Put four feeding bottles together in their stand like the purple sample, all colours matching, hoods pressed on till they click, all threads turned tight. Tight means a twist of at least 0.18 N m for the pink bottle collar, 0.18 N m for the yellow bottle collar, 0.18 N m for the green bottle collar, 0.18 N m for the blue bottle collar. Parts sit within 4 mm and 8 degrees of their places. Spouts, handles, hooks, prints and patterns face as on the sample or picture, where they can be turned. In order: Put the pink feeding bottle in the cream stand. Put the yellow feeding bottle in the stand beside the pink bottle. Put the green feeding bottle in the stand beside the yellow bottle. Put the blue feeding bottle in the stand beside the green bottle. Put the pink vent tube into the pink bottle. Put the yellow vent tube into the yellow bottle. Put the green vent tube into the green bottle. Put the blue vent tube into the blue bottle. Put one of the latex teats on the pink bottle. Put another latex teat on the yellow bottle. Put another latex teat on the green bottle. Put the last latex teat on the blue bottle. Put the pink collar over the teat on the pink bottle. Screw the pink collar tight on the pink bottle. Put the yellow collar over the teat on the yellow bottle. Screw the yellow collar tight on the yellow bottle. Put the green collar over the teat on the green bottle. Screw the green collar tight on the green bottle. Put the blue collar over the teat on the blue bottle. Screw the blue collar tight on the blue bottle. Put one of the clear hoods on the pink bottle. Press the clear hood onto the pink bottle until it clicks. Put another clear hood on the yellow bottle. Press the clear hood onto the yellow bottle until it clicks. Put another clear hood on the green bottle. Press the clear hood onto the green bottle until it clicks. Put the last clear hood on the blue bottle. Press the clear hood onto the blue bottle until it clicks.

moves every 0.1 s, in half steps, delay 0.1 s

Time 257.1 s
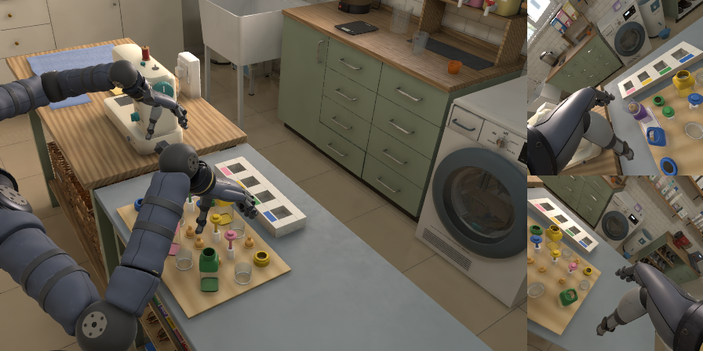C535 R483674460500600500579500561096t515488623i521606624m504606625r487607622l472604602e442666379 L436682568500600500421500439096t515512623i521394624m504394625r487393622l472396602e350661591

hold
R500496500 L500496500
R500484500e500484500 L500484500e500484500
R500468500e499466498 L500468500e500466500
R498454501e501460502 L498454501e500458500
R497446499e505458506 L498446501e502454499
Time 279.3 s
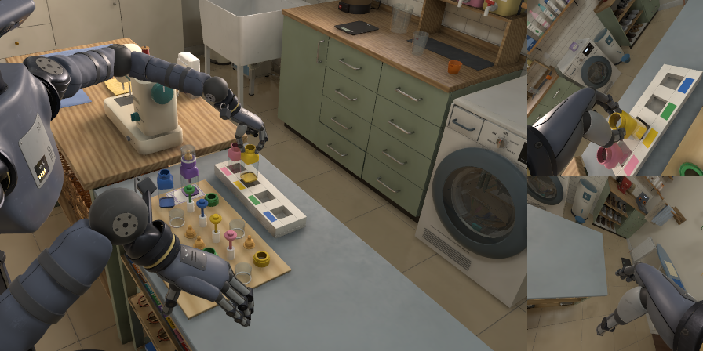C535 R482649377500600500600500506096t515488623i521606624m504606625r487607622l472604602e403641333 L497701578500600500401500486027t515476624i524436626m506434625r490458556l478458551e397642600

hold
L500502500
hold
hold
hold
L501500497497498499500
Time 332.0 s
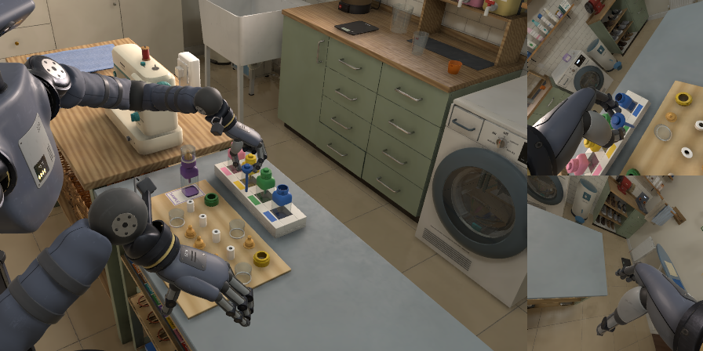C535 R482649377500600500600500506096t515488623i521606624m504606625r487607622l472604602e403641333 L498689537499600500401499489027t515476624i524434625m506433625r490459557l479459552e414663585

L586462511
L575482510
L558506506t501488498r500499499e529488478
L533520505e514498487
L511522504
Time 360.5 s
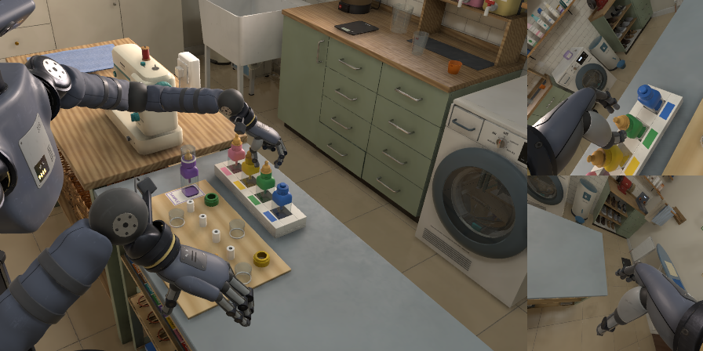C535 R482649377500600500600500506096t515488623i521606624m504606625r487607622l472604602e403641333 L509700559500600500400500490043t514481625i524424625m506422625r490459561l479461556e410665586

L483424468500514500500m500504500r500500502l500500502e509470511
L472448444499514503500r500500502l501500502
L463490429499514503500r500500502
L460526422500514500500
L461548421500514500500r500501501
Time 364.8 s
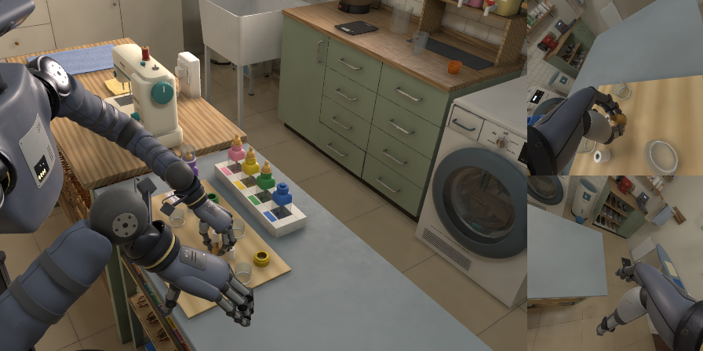C535 R482649377500600500600500506096t515488623i521606624m504606625r487607622l472604602e403641333 L477725494500600500405500532017t516469624i524437625m506437625r490460563l479461557e408685569

L545426545500490500500t500491498i499505499m500504499r500500497
L554442555501490502500r500499497l500499498
L560456563501490502500l500500498
L565466569500490500500r500499497l500499498
L567470568500490500500
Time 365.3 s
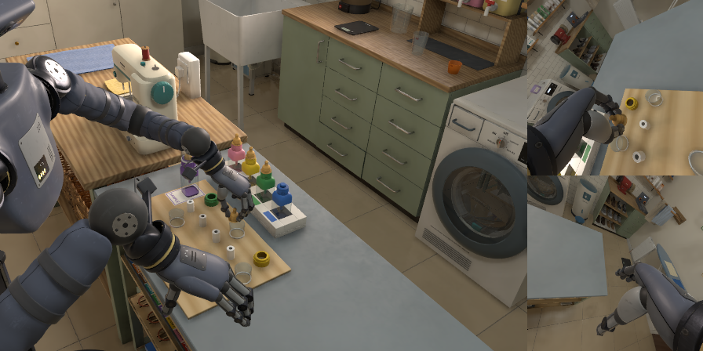C535 R482649377500600500600500506096t515488623i521606624m504606625r487607622l472604602e403641333 L489706507499600500403499523016t515469624i523438625m506437625r490459558l479460553e415676573

L567470568502490499500
L567470570501490497500t501491497i500505498m499505498r500499499l500499499
L565472569499490498500t501490497i500506498
L565472569500490500500r500499499
L564474567500490500500
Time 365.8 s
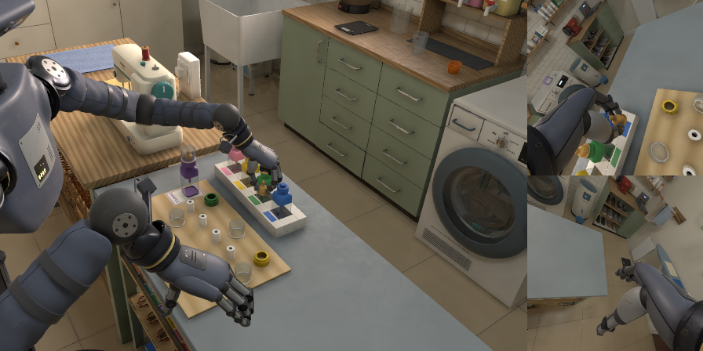C535 R482649377500600500600500506096t515488623i521606624m504606625r487607622l472604602e403641333 L508698527500600500401500513015t515468624i524438625m506438625r490458556l478458551e420669576

L555494556502492499500
L541516541502494499500
L522524523
L506522508
L500514500
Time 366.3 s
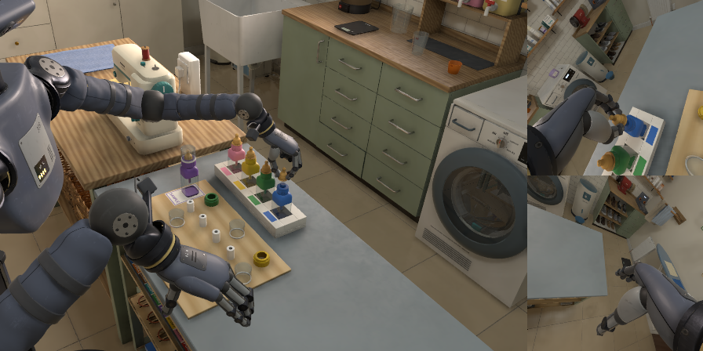C535 R483649377500600500600500506096t515488623i521606624m504606625r487607622l472604602e403641333 L521698540499600500400499507015t515468624i524438625m506438625r490458556l478458551e425665574

L499506498
L500502500
hold
hold
L498504501
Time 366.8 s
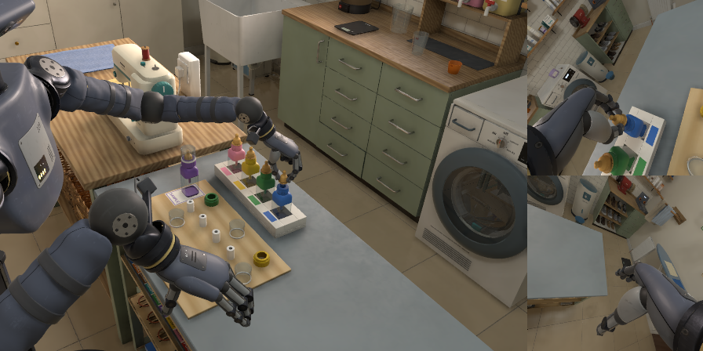C535 R482649377500600500600500506096t515488623i521606624m504606625r487607622l472604602e403641333 L521700540500600500400500507015t515468624i524438625m506438625r490458556l478458551e424666574

L497508499
L499512498
L500516500
L500518500
L500516500
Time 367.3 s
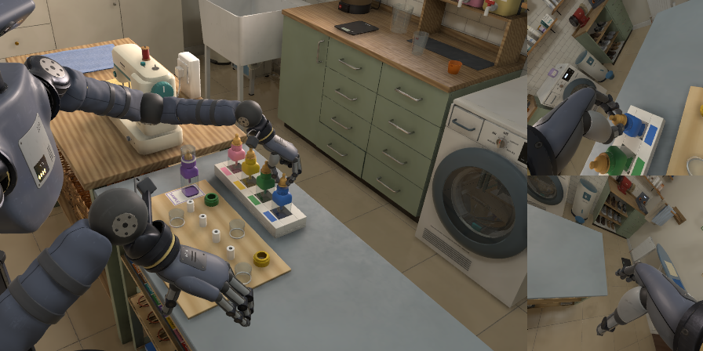C535 R482649377500600500600500506096t515488623i521606624m504606625r487607622l472604602e403641333 L521703540500600500400500507015t516468624i524438625m506438624r490458556l478458551e424667573

hold
hold
hold
hold
hold
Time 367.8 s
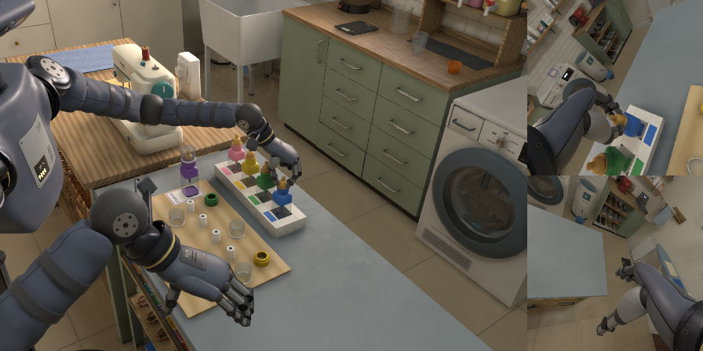C535 R483649377500600500600500506096t515488623i521606624m504606625r487607622l472604602e403641333 L521705540500600500400500507016t516470624i524438625m505438624r490458556l478458551e424668573

L500502500500498500500t500492498i499504499m501503499
L500500500t500497500i500501500m500501500
L500500500500498500500t500501500i500499500m500499500
L500500500500496500500t500501500i500498500m499498500
Lt500502500i500497500m500497500
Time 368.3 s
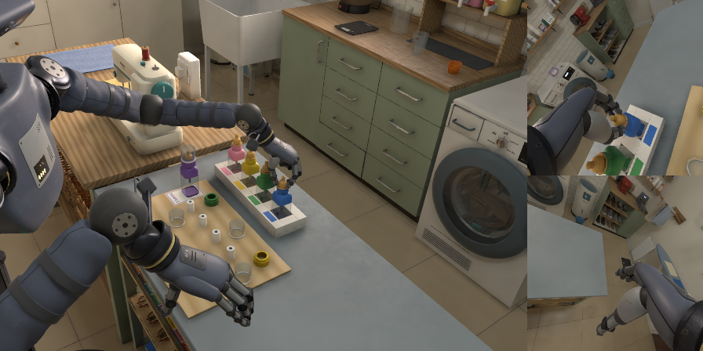C535 R482649377500600500600500506096t515488623i521606624m504606625r487607622l472604602e403641333 L521705540500600500400500505020t515472625i524437625m506437625r490458556l478458551e424668573

L500498500500498500500t500499500i500501500m500501500
L500484500t500504500i500496500m500496500r500500501e503488507
L500464500t500512499i500488500m500486500r500502503l500501501
L496434500t500518499i500481500m500480500r500502506l501502505
L486414498t500515500i499484500m501484501r500501504l500502504
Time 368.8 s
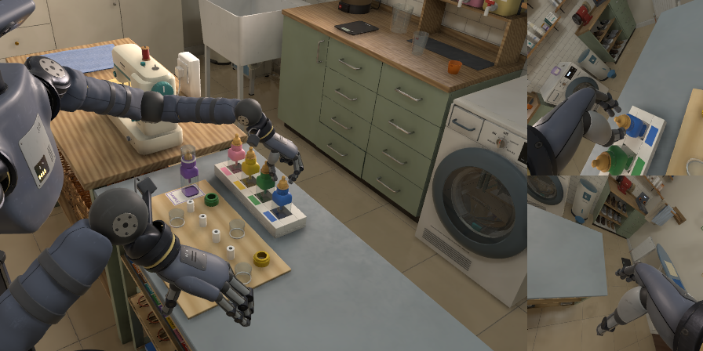C535 R482649377500600500600500506096t515488623i521606624m504606625r487607622l472604602e403641333 L521699540500600500400500504036t515479624i524428625m505428625r490459558l478459552e424666574

L456422491r500500503l500500504
L427450485498500501500r500500502l500501504
L411492484l501501504
L405528484r500500502
L404546483501506502500r500500502
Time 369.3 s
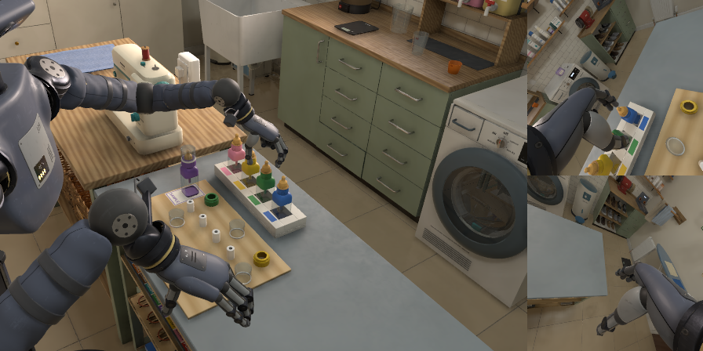C535 R482649377500600500600500506096t515488623i521606624m504606625r487607622l472604602e403641333 L504687536500600500400500504060t515491625i523416625m506416626r490460563l479461559e419663581

L406550482501516502500r500500502
L408550481498530501500r500500502
L408550481498544501500e422480547
L406550482500548500500
L406550482500548500500
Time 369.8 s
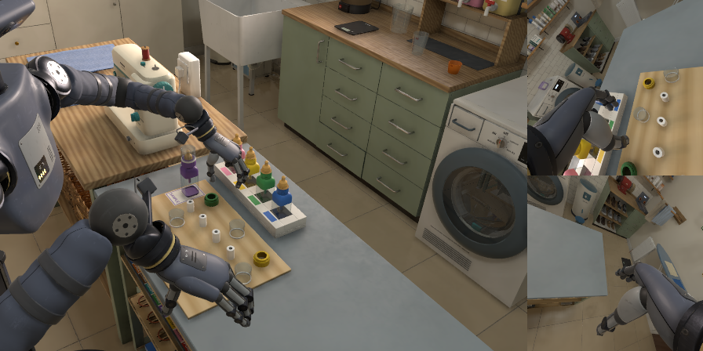C535 R482649377500600500600500506096t515488623i521606624m504606625r487607622l472604602e403641333 L478700531501600500404501530060t515491625i523416625m506416626r490460565l479461559e398664592

L406550482499550503500
L408548481499550503500
L408548483498548501500
L408550483500548500500
L408550481500548500500
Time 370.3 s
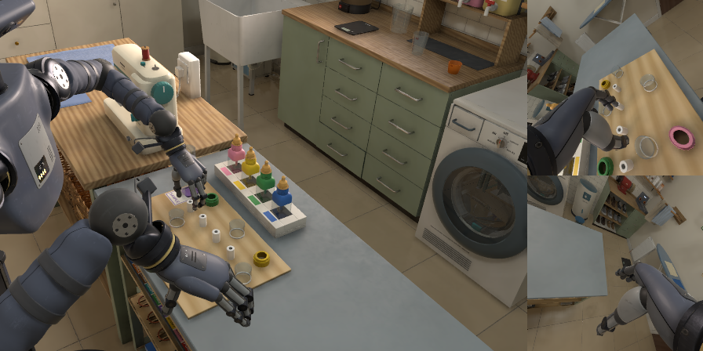C535 R482649377500600500600500506096t515488623i521606624m504606625r487607622l472604602e403641333 L452714526500600500428500570060t515491625i523416625m506416626r490460566l479461559e382654601

L410548482499548503500
L418544485499544503500
L432538487500536500500
L456532491500520500500
L480526496
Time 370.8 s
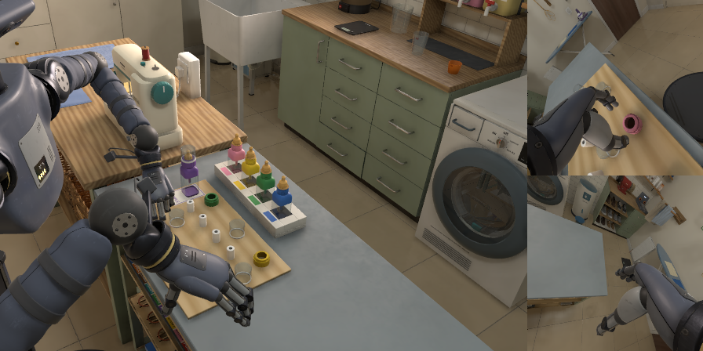C535 R482649377500600500600500506096t515488623i521606624m504606625r487607622l472604602e403641333 L429727522500600500461500592060t515491625i523416625m506416626r490460566l479461559e376650602

L496514500
L500506500500500500500
hold
hold
hold
L501510502
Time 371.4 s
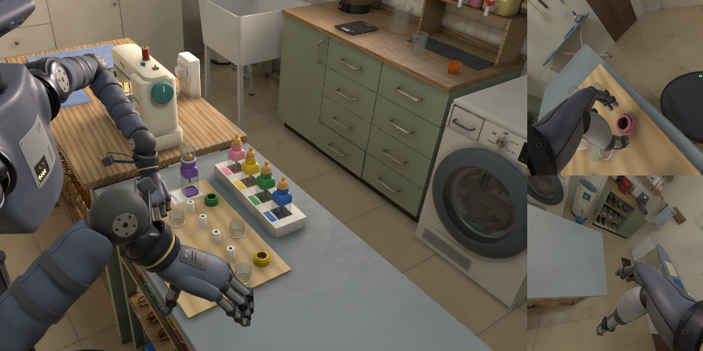C535 R482649377500600500600500506096t515488623i521606624m504606625r487607622l472604602e403641333 L429729521500600500462500592060t515491625i523416625m506416626r490460566l479461559e376651602

L500520504
L499530503
L500534500t500497500i500504500m500505500
L500528500t500496500i500505500
L500518500t500496500i500505500m500505500
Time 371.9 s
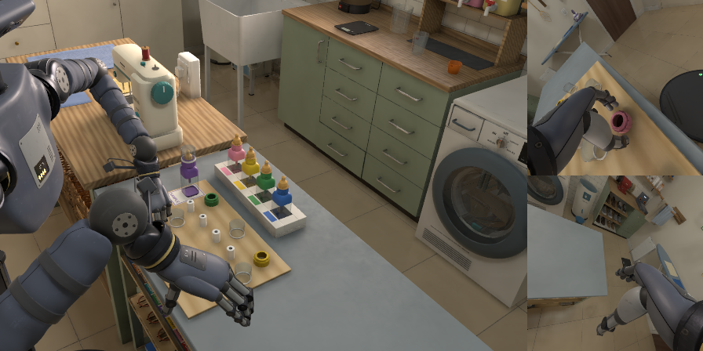C535 R482649377500600500600500506096t515488623i521606624m504606625r487607622l472604602e403641333 L429735522500600500461500592059t515491625i523416625m506417626r490460566l479461559e376654601

L500508500t500496500i500505500m500506500
Lt500496500i500505500m500506500
Lt500496500i500505500m500506500
Lt500496500i500505500m500506500
Lt500496500i500505500m500506500
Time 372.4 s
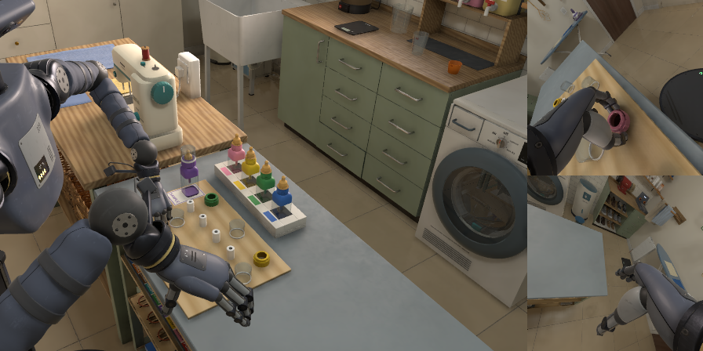C535 R482649377500600500600500506096t515488623i521606624m504606625r487607622l472604602e403641333 L429737522500600500461500592044t515485625i523425625m506426626r490460566l479461559e376656601

Lt500500499i500505500m500501499
Lt500498499i501500500m500502499
L500498500500498500500t500493499i500501500m500503499
L500484500t500488499i500502499m500505499r500500497l500500498
L500464500t501486498i499505499m500507498l501500497
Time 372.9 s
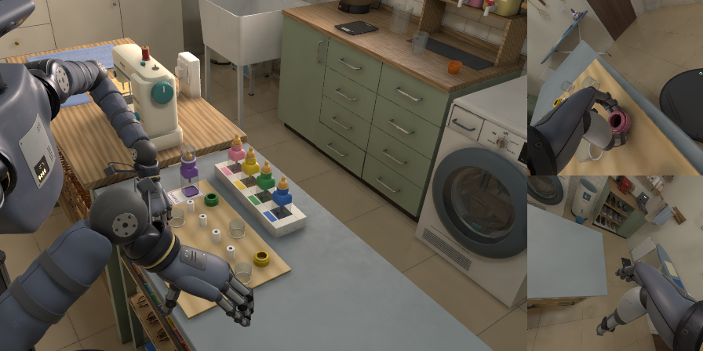C535 R482649377500600500600500506096t515488623i521606624m504606625r487607622l472604602e403641333 L429737522500600500461500592041t515484624i524428626m506429625r490460566l479461559e376656601

L500436500t501488499
L500412500t501488498i499506499m500508498r500500497l501499497
L502398504
L506396508r499500497l500500498
L516402521r499500497l500500498
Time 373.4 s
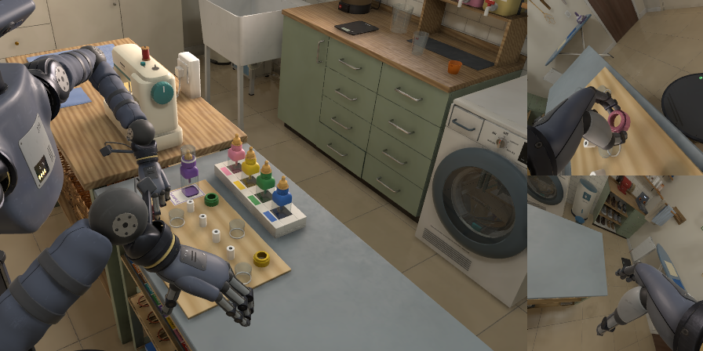C535 R482649377500600500600500506096t515488623i521606624m504606625r487607622l472604602e403641333 L429718522500600500461500592039t516483624i524428625m507429626r491460561l479460555e375643604

L528412538
L539432552r500499497l500499498
L545452561500496500500
L543470555500480500500
L537484547500460500500r500499499l500499499
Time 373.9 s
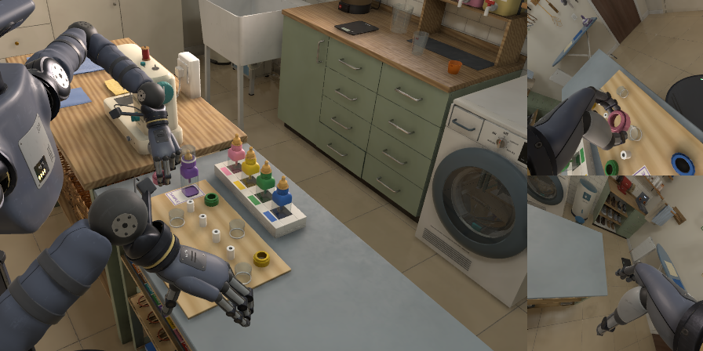C535 R482649377500600500600500506096t515488623i521606624m504606625r487607622l472604602e403641333 L437696533500600500460500591039t516483624i524428625m507429626r490459557l479460552e372627606

L532490545500442500500
L531492543500432500500
L530492541500428500500r500499499l500499499
L530490541500426500500
L532490540500424500500
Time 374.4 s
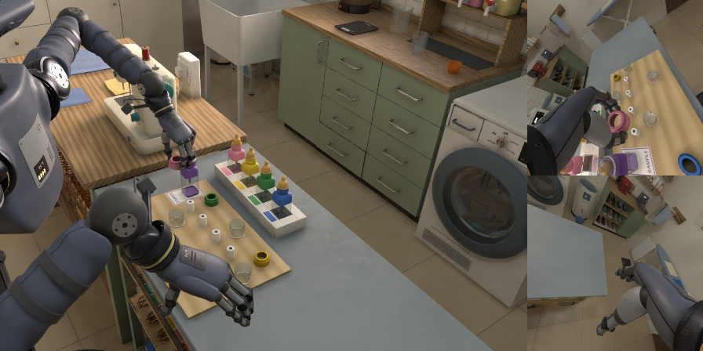C535 R482649377500600500600500506096t515488623i521606624m504606625r487607622l472604602e403641333 L447693546500600500418500557039t516483624i524428625m507429626r490458556l478459551e367618605

L532490540500424500500
L533488542500426500500
L533488542500426500500
L533490542500424500500
L533492542500424500500
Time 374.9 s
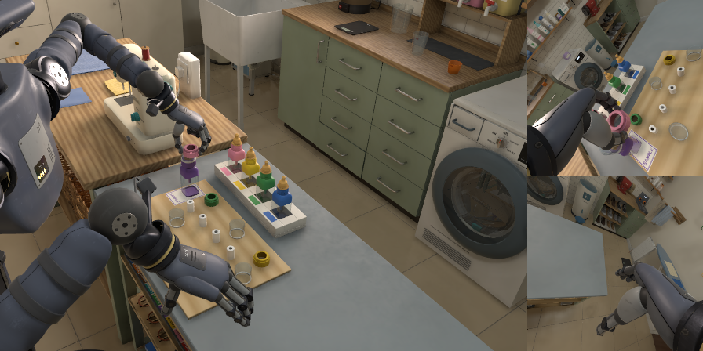C535 R482649377500600500600500506096t515488623i521606624m504606625r487607622l472604602e403641333 L455690558500600500401500490039t516483624i524428625m507429626r490458556l478458551e370624606

L533492542502426499500
L532492540501426502500e564576486
L532490540501424502500
L532490540501426502500
L529492539501426502500
